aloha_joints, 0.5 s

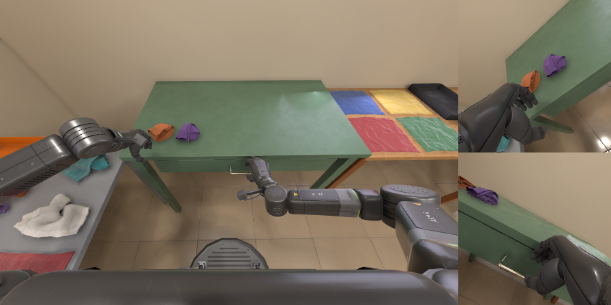R joints 47 42 -96 116 -27 -66 110, 427 -81 822, 45 24 -86, 89 1 46, 33, tips 15 23 124, 21 71 125, 4 71 125, -13 71 122, -28 74 110. L joints 42 72 -48 127 47 -70 53, 419 302 958, 0 0 -100, -100 1 0, 46, tips 15 -16 124, 21 -78 126, 4 -77 125, -12 -78 122, -28 -80 109. Torso joints 333. Base. Head 0 52. Camera 74 1 1416, 60 0 -80, 0 -100 0
[0.742, 1.263, -0.838, 2.216, 0.828, -1.221, 0.922, 0.48, 0.015, -0.016, 0.124, 0.021, -0.078, 0.126, 0.004, -0.077, 0.125, -0.012, -0.078, 0.122, -0.028, -0.080, 0.109, 0.818, 0.732, -1.684, 2.020, -0.464, -1.146, 1.912, 0.34, 0.015, 0.023, 0.124, 0.021, 0.071, 0.125, 0.004, 0.071, 0.125, -0.013, 0.071, 0.122, -0.028, 0.074, 0.110, 0.333, 0.000, 0.000, 0.000, -0.001, 0.907]

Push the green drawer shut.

[0.742, 1.263, -0.838, 2.216, 0.827, -1.221, 0.922, 0.48, 0.015, -0.017, 0.124, 0.021, -0.077, 0.126, 0.004, -0.077, 0.125, -0.012, -0.078, 0.122, -0.028, -0.080, 0.109, 0.898, 0.911, -1.677, 2.235, -0.273, -1.139, 1.841, 0.63, 0.015, 0.009, 0.124, 0.021, 0.084, 0.125, 0.004, 0.085, 0.125, -0.013, 0.085, 0.122, -0.028, 0.086, 0.110, 0.333, 0.000, 0.000, 0.000, -0.001, 0.907]
